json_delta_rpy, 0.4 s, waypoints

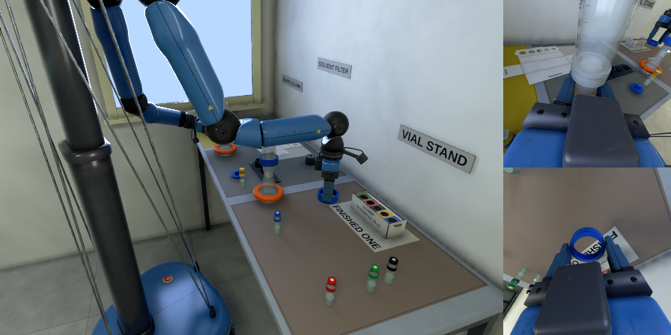R 458 -448 903, 0 -1 -100, 79 61 -1, 66. L 493 202 922, 61 -78 -17, -79 -62 0, 41. Base. Camera -238 -962 1419, 54 71 -46, 79 -61 -2

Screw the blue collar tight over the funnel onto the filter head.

{"right": {"position": {"x": 53.7, "y": 104.6, "z": 45.8}, "rotation": {"roll": 0.6, "pitch": 0.0, "yaw": 13.1}, "grip": 0.59}, "left": {"position": {"x": -0.9, "y": -0.2, "z": 0.6}, "rotation": {"roll": 0.5, "pitch": 0.3, "yaw": -0.1}, "grip": 0.35}, "base": {"forward": 0.0, "left": -0.1, "turn_left": 0.0}}
